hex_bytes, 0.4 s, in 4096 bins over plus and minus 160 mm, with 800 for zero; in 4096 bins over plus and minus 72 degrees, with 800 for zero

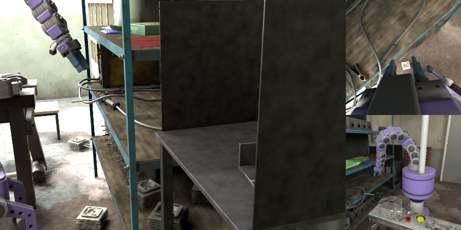R -386 269 1631, 54 84 -10, -23 4 -97, 44. Base. Camera 470, 0 28 96, 100 1 0

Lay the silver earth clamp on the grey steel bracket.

64E3BF947969846679919800800800
